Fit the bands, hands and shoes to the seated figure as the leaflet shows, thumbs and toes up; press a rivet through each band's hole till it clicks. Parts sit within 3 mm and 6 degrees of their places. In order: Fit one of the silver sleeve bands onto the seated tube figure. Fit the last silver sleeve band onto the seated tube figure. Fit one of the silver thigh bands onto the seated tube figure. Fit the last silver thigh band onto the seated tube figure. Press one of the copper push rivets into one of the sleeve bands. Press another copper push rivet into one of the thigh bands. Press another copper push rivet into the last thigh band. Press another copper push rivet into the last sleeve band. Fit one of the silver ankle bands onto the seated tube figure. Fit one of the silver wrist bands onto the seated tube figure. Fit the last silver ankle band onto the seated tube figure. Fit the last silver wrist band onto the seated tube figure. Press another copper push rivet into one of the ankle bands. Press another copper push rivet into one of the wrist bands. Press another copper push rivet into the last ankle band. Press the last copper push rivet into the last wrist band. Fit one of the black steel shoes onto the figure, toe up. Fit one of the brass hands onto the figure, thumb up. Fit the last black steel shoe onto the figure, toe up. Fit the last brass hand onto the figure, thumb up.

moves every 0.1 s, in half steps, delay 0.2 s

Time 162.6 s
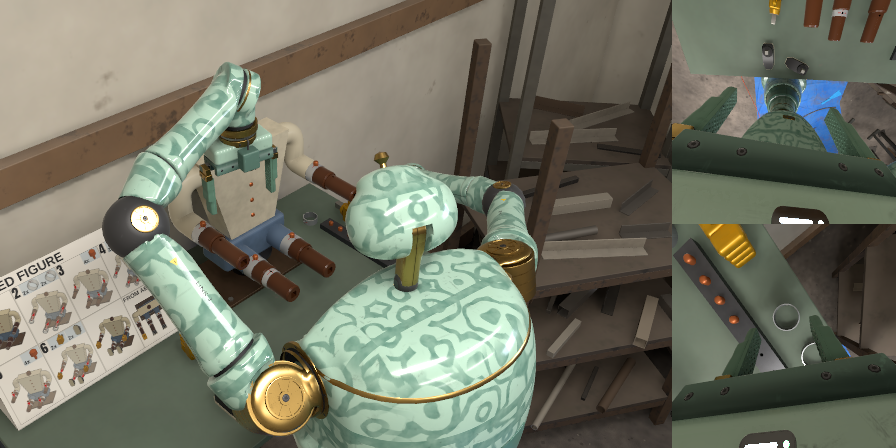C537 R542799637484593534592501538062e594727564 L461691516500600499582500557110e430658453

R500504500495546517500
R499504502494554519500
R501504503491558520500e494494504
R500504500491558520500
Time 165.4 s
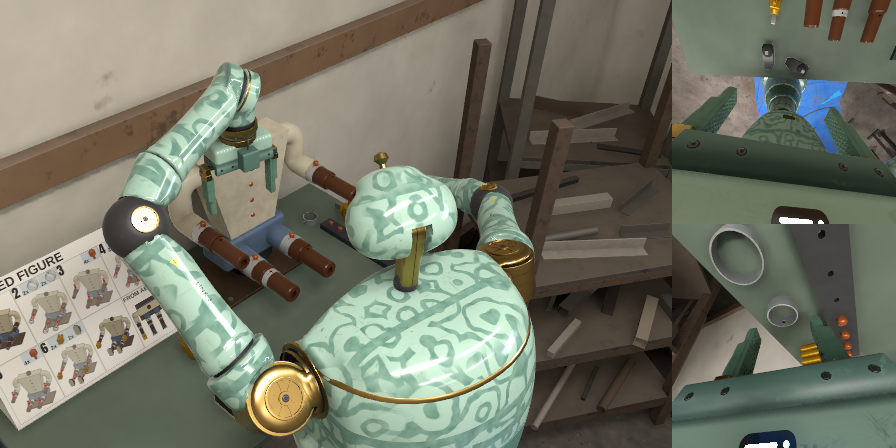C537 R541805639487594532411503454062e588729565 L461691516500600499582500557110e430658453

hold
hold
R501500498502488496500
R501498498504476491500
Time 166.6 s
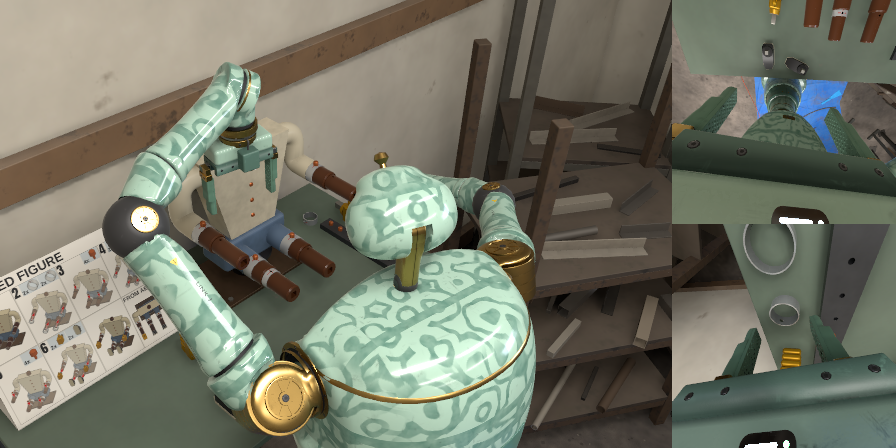C537 R541803638486594533443519420062e590728565 L461691516500600499582500557110e430658453

R501496498508440482500
R502496496509440480500e508490501
R502498496510440481500
R501498498510442481500
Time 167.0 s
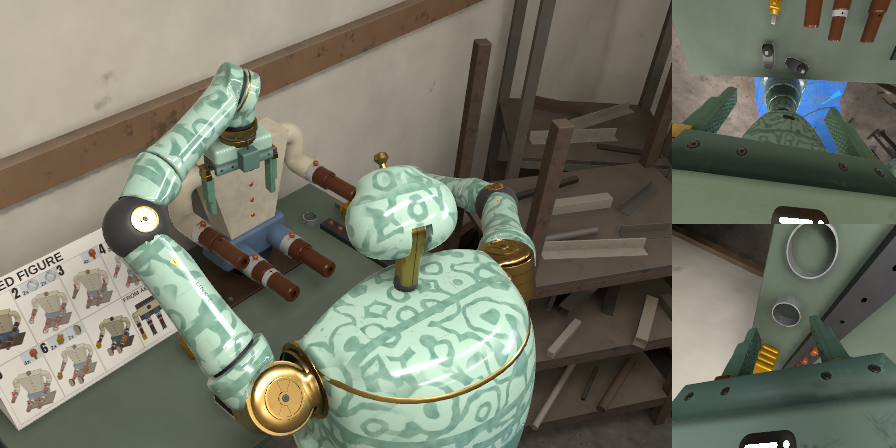C537 R542803638485593533486531406062e591728565 L460691516500600499582500557110e430658453

R501498498509442480500
R501498498509440480500
R501498498509440480500
R501498498509442480500
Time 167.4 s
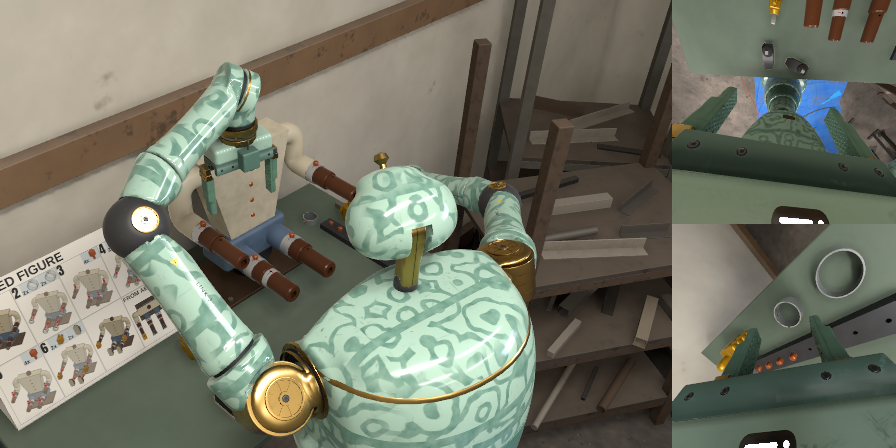C537 R542802638485593533532536412062e592727565 L461691516500600499582500557110e430658453

R501498498510442481500
R501498498510440481500
R501498498511440479500
R501498498509442478500e502492501
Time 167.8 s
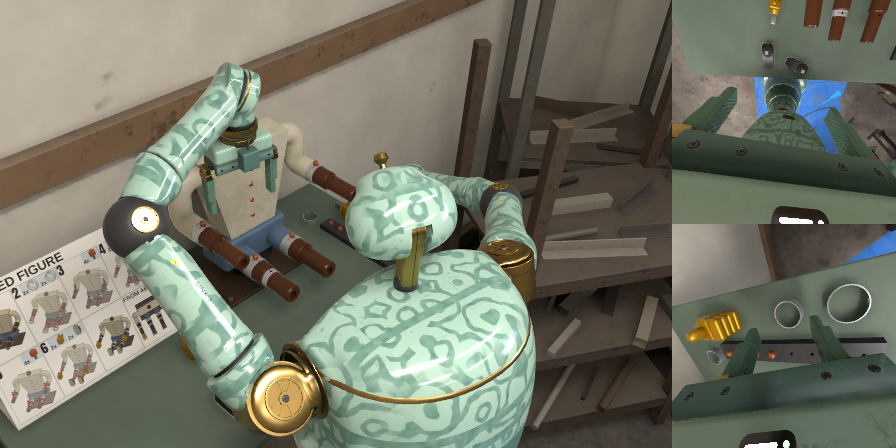C537 R542801637484593533571534438062e594728565 L461691516500600499582500557110e430658453

R501498498509442480500
R500498500510442481500
R501500498511442479500
R501498498511442479500
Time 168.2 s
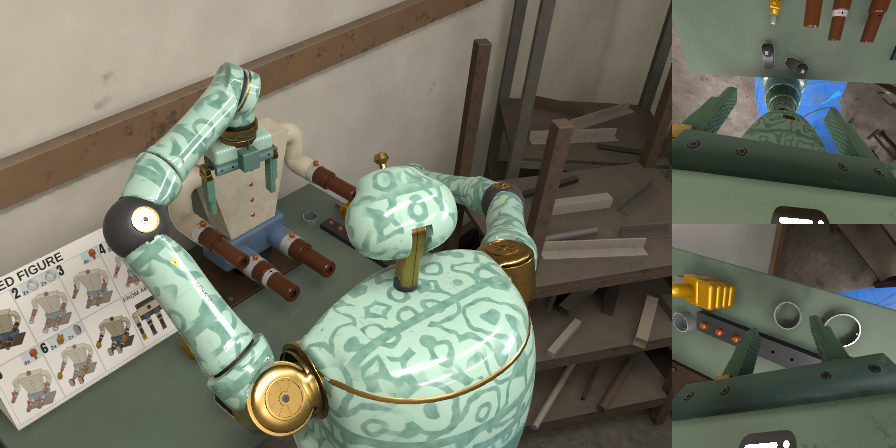C537 R542800637484593533594524478062e594727565 L461691516500600499582500557110e430658453

R499498497509444480500
R499500497508448482500
R498500499505460487500
R500500500506472492500
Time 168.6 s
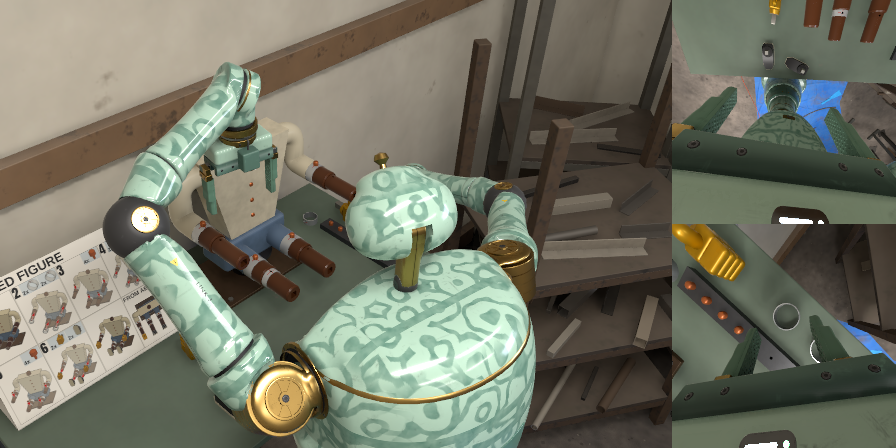C537 R542800637484593534597509521062e595727564 L461691516500600499582500557110e430658453

hold
R501502498501496498500
hold
hold
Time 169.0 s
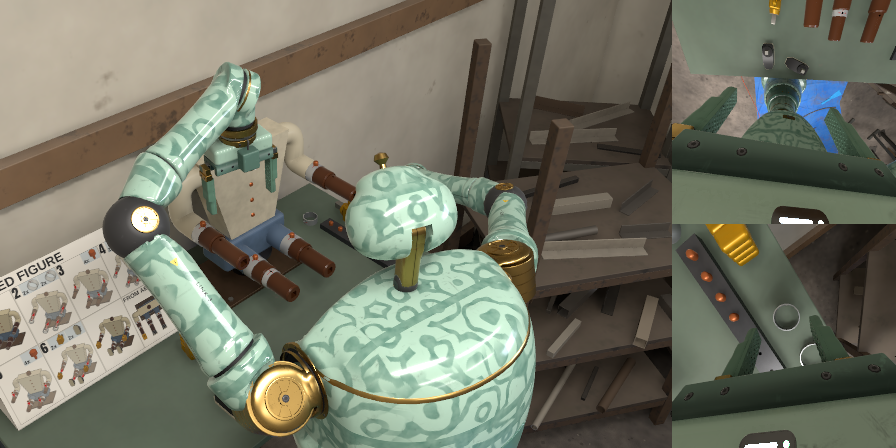C537 R542799637483592534591501542062e595728564 L461691516500600499582500557110e430658453

R500520504500502500500
R498540510
R497548512499502502500
R495544513
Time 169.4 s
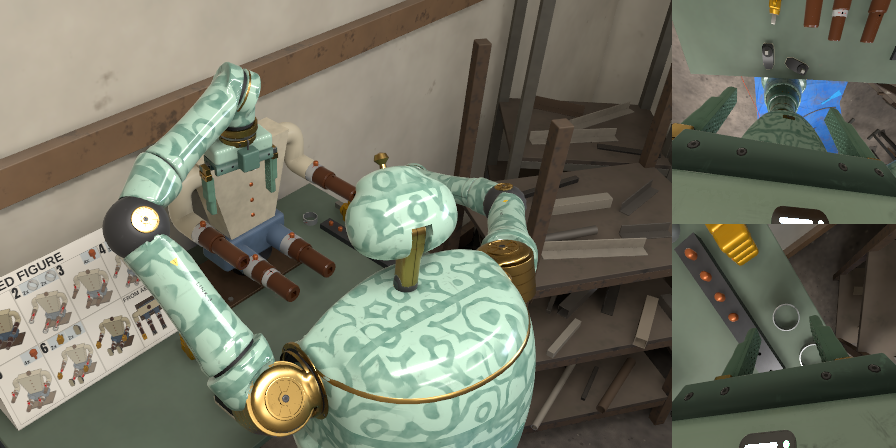C537 R542801637483593534591501542062e594728564 L461691516500600499582500557110e430658453

R495540511
R495534511
R499520508
R499508502
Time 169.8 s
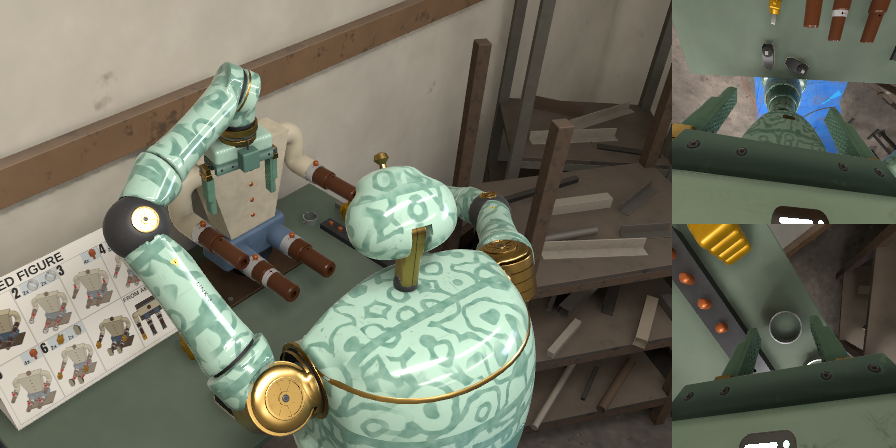C537 R541810640483593533591502542062e587734564 L461691516500600499582500557110e430658453

hold
R501502498500500500477
hold
hold
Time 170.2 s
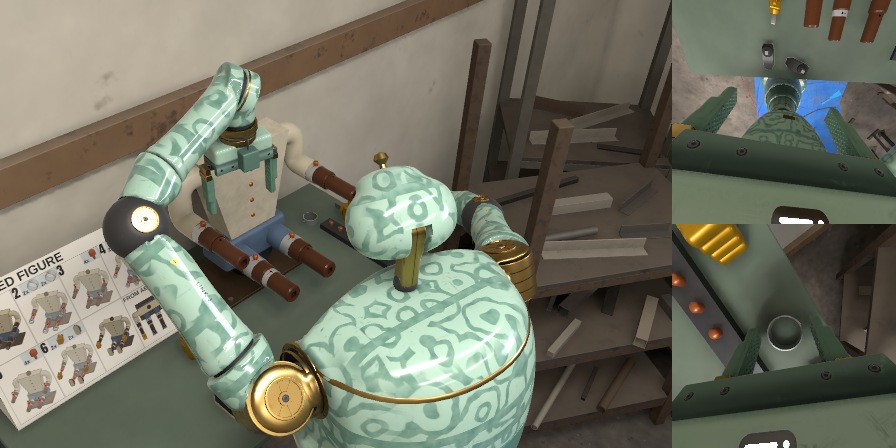C537 R541813641483593534591502541062e584736564 L461691516500600499582500557110e430658453

hold
hold
R500502500500500500496
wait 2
R500480500e511478505
R499460497502500501500
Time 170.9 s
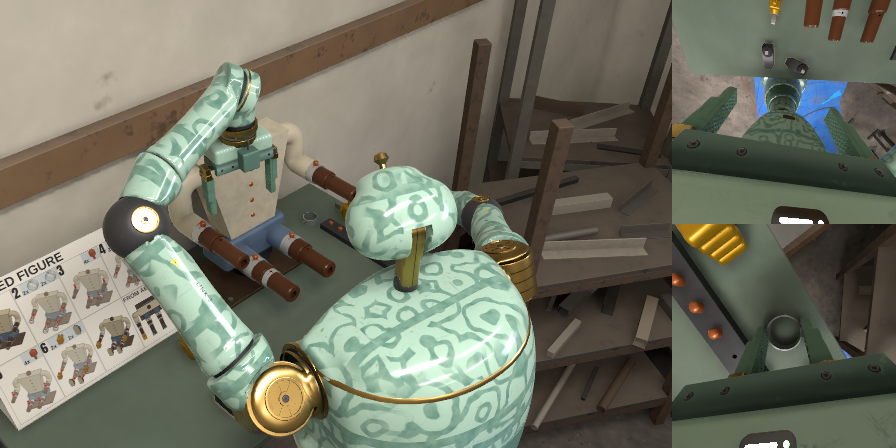C537 R541813641483593534591502541041e584736564 L461691516500600499582500557110e430658453

R494452484504502500500
R483452469508502501500
R469448450511500505500
R459442437513498510500
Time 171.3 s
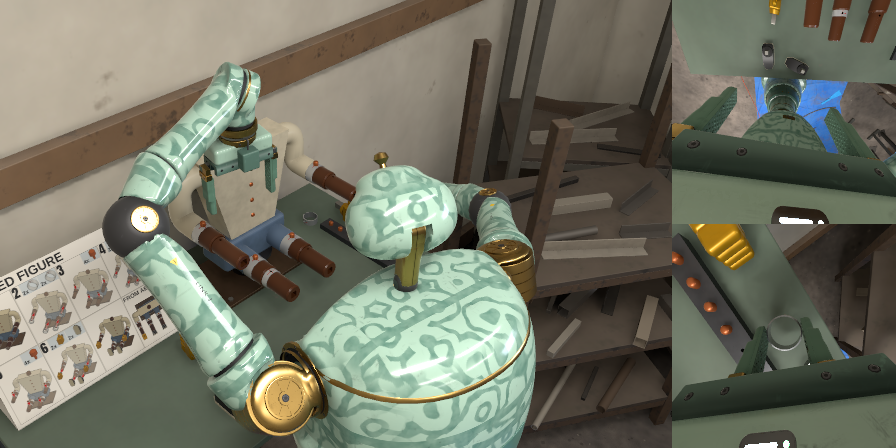C537 R540806640483592535591501541041e589731565 L461691516500600499582500557110e430658453

R451440425517498511500
R444440416522498514500
R436440410526498515500
R432442408530496517500
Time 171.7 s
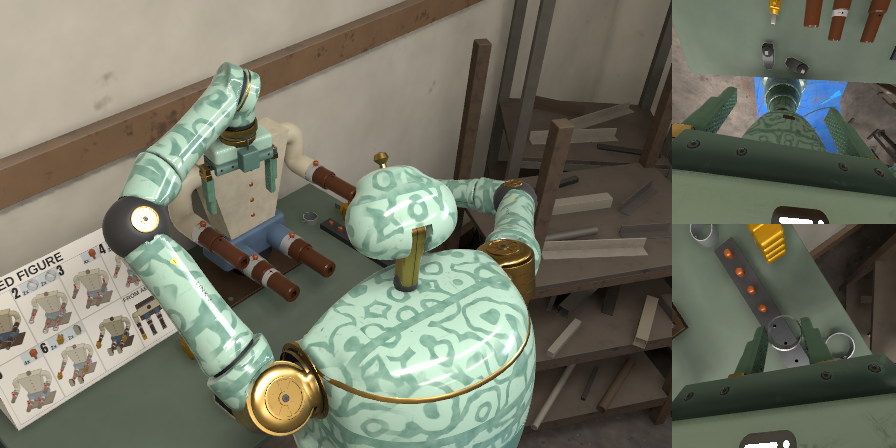C537 R532793627478587545591502541041e601724563 L461691516500600499582500557110e430658453

R428448409532492518500
R424452407533490518500
R420456406533488518500
R418460407535488519500
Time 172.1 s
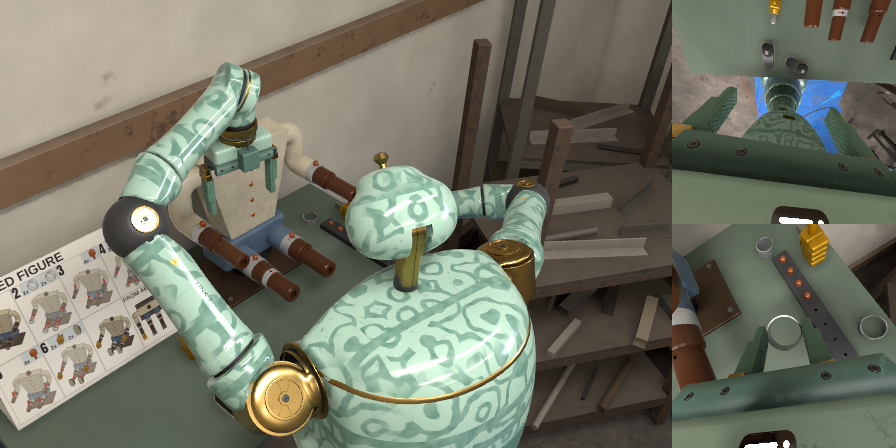C537 R518781608467572561589503545041e606724561 L461691516500600499582500557110e430658453

R416462406536486522500e443542506
R417462404537486524500e434548502
R420462401537486524500
R422464397538488527500
